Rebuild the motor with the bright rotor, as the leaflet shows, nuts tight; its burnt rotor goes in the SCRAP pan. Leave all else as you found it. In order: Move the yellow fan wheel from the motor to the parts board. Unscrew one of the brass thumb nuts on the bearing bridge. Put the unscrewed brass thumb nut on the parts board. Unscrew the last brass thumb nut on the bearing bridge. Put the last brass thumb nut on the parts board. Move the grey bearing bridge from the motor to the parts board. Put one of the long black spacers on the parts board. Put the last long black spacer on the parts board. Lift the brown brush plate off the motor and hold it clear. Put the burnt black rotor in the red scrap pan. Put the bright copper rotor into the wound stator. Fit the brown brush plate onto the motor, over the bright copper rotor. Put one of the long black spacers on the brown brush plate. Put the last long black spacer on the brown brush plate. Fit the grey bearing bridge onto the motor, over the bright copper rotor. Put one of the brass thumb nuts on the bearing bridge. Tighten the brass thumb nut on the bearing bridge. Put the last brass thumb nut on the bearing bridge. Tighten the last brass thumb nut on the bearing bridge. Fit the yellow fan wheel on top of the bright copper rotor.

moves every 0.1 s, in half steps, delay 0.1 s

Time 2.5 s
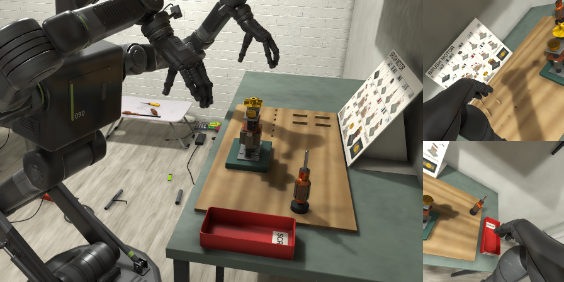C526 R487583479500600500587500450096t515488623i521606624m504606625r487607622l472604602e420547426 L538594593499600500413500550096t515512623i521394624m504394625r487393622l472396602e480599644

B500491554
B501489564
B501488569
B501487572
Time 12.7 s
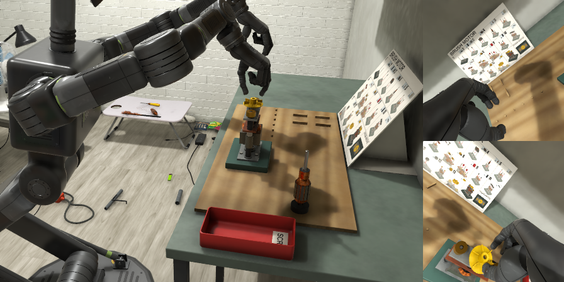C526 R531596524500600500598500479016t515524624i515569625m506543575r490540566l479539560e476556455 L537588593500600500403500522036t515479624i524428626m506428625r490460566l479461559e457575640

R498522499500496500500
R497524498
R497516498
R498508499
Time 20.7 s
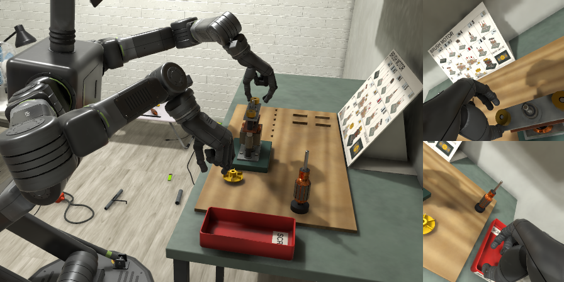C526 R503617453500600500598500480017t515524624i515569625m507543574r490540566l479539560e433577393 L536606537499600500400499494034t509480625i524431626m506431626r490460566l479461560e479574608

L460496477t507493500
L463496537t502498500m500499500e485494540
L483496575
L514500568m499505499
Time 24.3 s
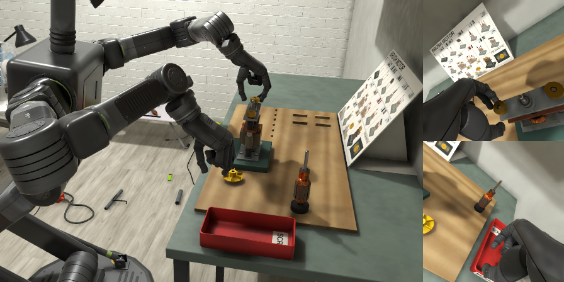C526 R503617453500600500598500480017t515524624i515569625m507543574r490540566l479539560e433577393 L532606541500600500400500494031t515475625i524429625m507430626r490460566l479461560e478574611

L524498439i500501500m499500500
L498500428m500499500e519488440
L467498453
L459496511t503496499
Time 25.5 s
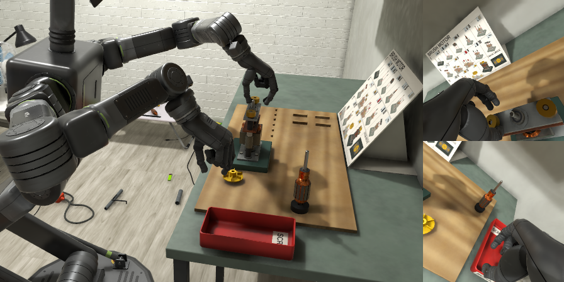C526 R503617453500600500598500480017t515524624i515569625m507543574r490540566l479539560e433577393 L534605531499600501400499494032t513478624i524431625m506431625r490460566l479461560e481573603

L471496565t501499500
L500496578
L528500551m499507498
L537498496i499505499
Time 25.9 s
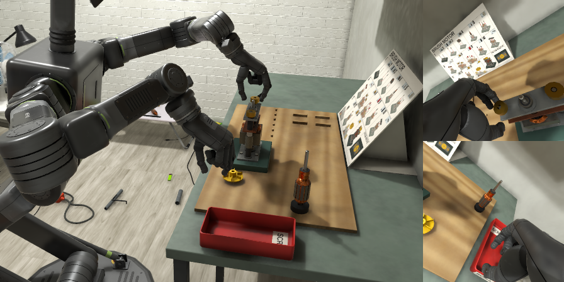C526 R503617453500600500598500480017t515524624i515569625m507543574r490540566l479539560e433577393 L532605541500600500400500494031t515476624i524429626m507430625r490460566l479461560e478574611

L524498439m500501500
L497498430i499500500e519486440
L465498455t507495500
L458498508t504495500i500499500
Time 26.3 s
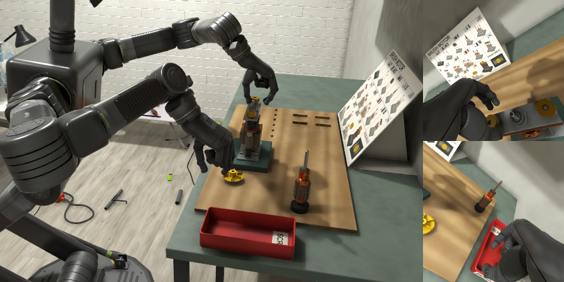C526 R503617453500600500598500480017t515524624i515569625m507543574r490540566l479539560e433577393 L535605531499600501400499494032t514478624i523431625m506431625r490460566l479461560e481573603

L472496563t501499500
L500496578
L527500552i500501500
L537498496
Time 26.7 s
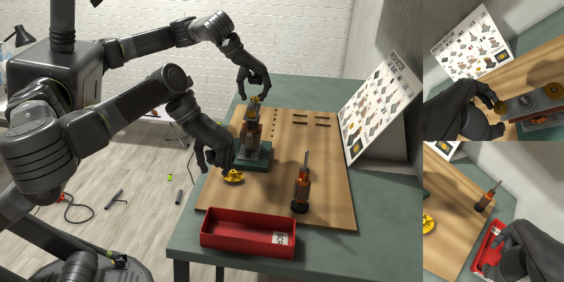C526 R503617453500600500598500480017t515524624i515569625m507543574r490540566l479539560e433577393 L532605541500600500400500494031t516476624i524429625m507430625r490460566l479461560e478574611

L524498439e523492438
L497498430e519486440
L467498453t506495500
L459498511t503495500
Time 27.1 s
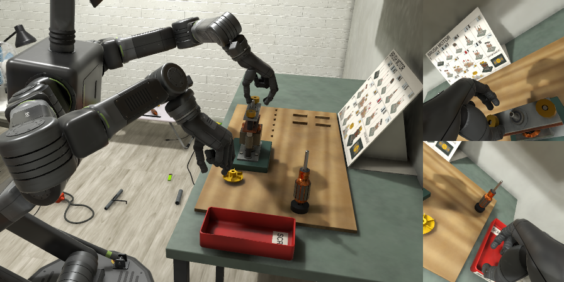C526 R503617452500600501598500480017t515524624i515569625m507543574r490540566l479539560e433577393 L533605530499600501400500494031t515477624i524431625m506431625r490460566l479461560e481573602

L471496565t501498500
L499496577
L527500550t500501500
L537500496
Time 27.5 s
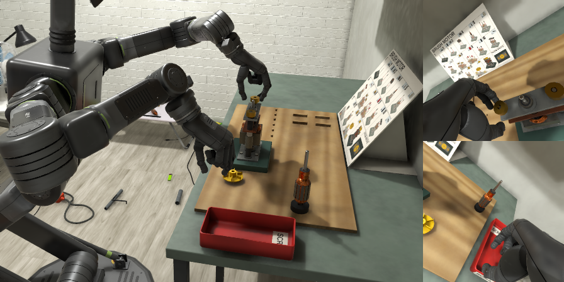C526 R503617453500600500598500480017t515524624i515569625m507543574r490540566l479539560e433577393 L532605541500600500400500494030t515475624i524429625m507430625r490460566l479461560e478574611

L526498440e523492438
L497498430e518484442
L467496453t506495500e507488471
L458496508t503495499
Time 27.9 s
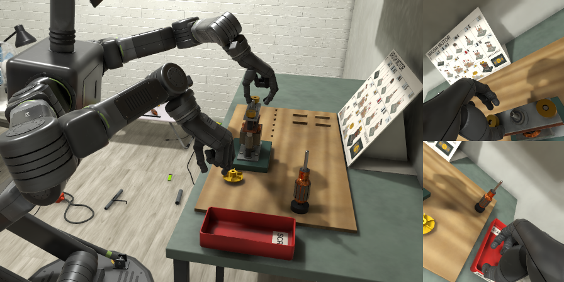C526 R503617453500600500598500480017t515524624i515569625m507543574r490540566l479539560e433577393 L535605531499600501400499494032t514478625i524431625m506431625r490460566l479461560e481573603

L470496562
L485498575
L492500548t500501500
hold
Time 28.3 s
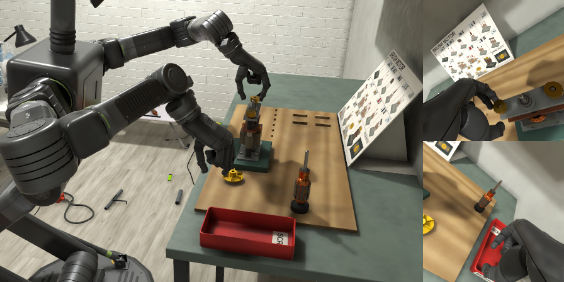C526 R503617453500600500598500480017t515524624i515569625m507543574r490540566l479539560e433577393 L530605541500600500400500494031t516475624i524427626m507430625r490460566l479461560e478574611

L496498499i500504500
Li500504500
hold
Li500505499
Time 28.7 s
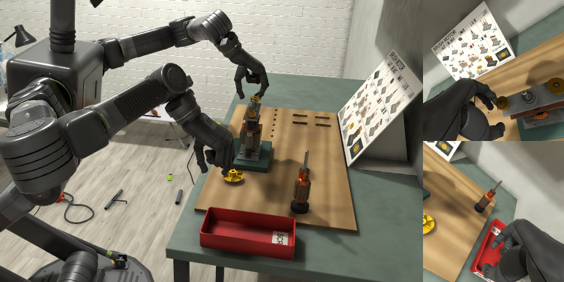C526 R503617453500600500598500480017t515524624i515569625m507543574r490540566l479539560e433577393 L530605541500600500400500494031t515476624i524429626m506431625r490460566l479461560e477574613

L506498502
L528498502i500505499
L539500488
L531500451i500499500
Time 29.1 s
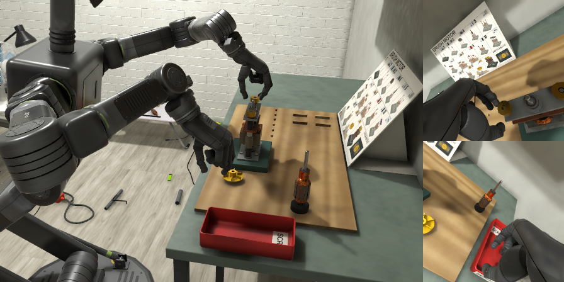C526 R503617453500600500598500480017t515524624i515569625m507543574r490540566l479539560e433577393 L535605540499600500400499494028t515476624i524434625m506431625r490460566l479461560e479574610

L503498432i500497500e520488439
L472496449t504494500
L458498498
L467496555t500499500
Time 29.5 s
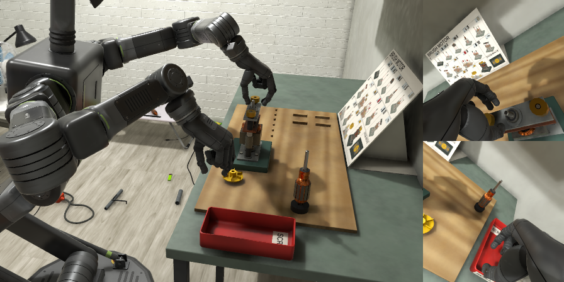C526 R503618452500600501598500480017t515524624i515569625m507543574r490540566l479539560e433577393 L533605530499600501400500494030t515476624i524431625m506431625r490460566l479461560e481573602

L493496578
L522500553
L535500505
L530498448e519492447
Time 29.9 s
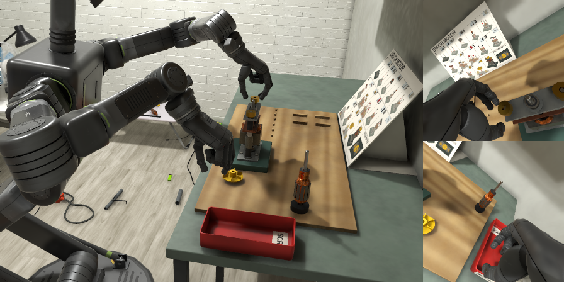C526 R503617453500600500598500480017t515524624i515569625m507543574r490540566l479539560e433577393 L534605542500600500400500494030t515476624i524430625m506431625r490460566l479461560e478574612

L505498428
L473496450t503495500
L457498500t502495500
L466496554t501498500
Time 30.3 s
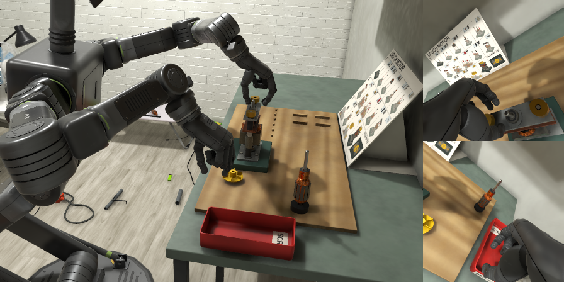C526 R503618452500600501598500480017t515524624i515569625m507543574r490540566l479539560e433577393 L533605530500600501400500494030t515476624i524431625m506431625r490460566l479461560e481573602

L487496569
L509500526
L517500482t500501500i499505500
L511498476i500503500
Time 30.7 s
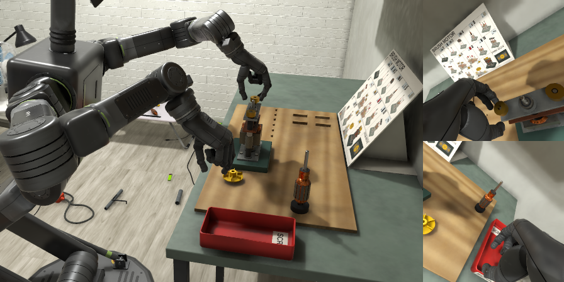C526 R503617453500600500598500480017t515524624i515569625m507543574r490540566l479539560e433577393 L532605538500600500400500494030t515475624i524430625m506431625r490460566l479461560e479574610

L503498492i500501500
hold
Lt500495500i500504500m500505500
Li500505500
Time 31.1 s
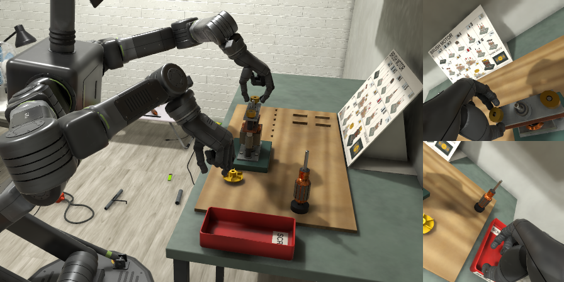C526 R503617453500600500598500480017t515524624i515569625m507543574r490540566l479539560e433577393 L533605536500600500400500494029t515476624i524432625m506431625r490460566l479461560e480574607

Lt500495500m500505500
Lt500495500i500505500m500505500
Lt500497499i500501499m500501499
Lt501492498i499503499m500503498r500500498l500500498
Lt501487496i499505498m499506497r500500497l501500497
Lt501486496i499506498m499507497r500500497
